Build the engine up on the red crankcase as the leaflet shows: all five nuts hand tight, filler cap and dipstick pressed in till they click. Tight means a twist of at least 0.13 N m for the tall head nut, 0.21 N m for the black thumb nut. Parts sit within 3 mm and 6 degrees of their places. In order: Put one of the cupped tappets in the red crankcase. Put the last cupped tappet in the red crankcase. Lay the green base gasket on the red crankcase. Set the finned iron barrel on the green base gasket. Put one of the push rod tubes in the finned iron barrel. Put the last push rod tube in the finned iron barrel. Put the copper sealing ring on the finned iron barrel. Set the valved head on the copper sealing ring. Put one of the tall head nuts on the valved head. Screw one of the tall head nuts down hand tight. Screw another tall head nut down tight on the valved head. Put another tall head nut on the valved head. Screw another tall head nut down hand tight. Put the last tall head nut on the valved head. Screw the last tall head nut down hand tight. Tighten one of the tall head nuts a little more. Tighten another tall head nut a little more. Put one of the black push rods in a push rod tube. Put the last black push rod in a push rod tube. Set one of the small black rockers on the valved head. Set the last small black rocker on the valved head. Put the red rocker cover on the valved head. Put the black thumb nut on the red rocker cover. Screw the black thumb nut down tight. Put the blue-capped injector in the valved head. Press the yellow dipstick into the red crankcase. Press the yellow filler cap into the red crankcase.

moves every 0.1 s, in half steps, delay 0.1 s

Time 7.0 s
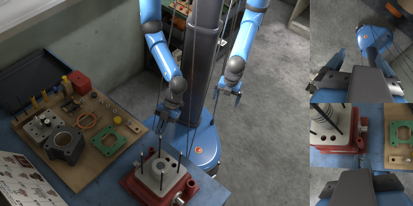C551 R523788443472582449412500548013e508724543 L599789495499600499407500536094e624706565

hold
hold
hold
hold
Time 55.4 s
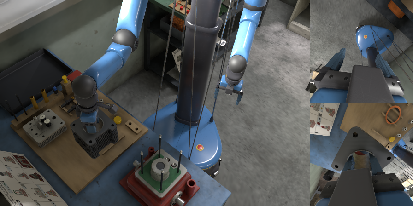C551 R457746420500600501500499600046e484703494 L599791495500600500406500535094e624708568

R504472505499500502540
R505472503499498502540
R513464500499492502540
R525454495499482502540
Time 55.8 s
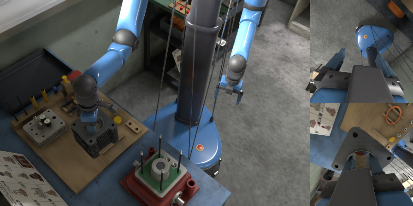C551 R457746420500600500499500600046e484704494 L599791495500600500406500535094e624708568

R536446492499472502540
R544440489499468502540
R545438487496466503540
R544440485491464504540
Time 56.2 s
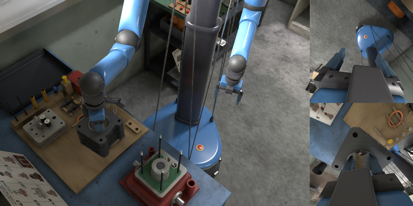C551 R466739417500600499474500597046e488702492 L599791495500600500406500535094e624708568

R541442485488464505540
R540444487487466507540
R538446488487466507540
R540448489488466505540
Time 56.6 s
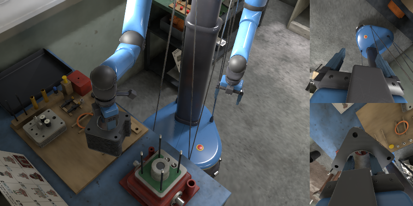C551 R474732413498600491448507585046e492703492 L599791495500600500406500535094e624708568

R540448489490466506540
R540450489489466508540
R537452490490466506540
R539452491492466507540
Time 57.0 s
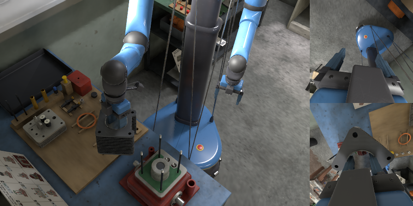C551 R482727409498599484427509567046e495703491 L599791495500600500406500535094e624708568

R552446486492466507540
R567442479492466507540
R576444476493466505540
R574452480495466504540
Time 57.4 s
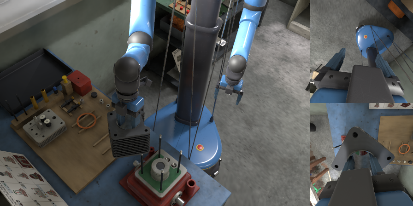C551 R493722405498598481412508548046e499702489 L599791495500600500406500535094e624708568

R567462483502466505540
R561470487503466506540
R556474488506466505540
R556476488509466505540
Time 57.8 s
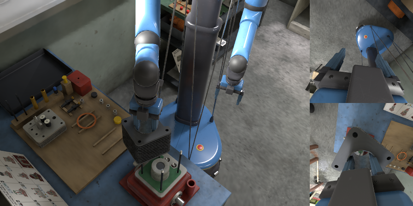C551 R507721401500599485403503523046e505697484 L599791495500600500406500535094e624708568

R553476489509468505540
R549478492507470504540
R537484494508478502540
R523488499508488502540
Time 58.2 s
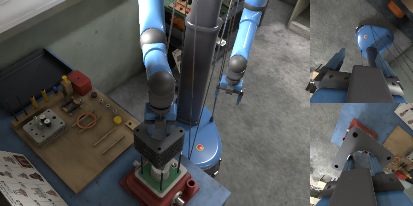C551 R518722398500600495400500498046e511689478 L599791495500600500406500535094e624708568

R512490504504496502540
R504486505500500500540
R499480506500502500540
R499476506499502502540
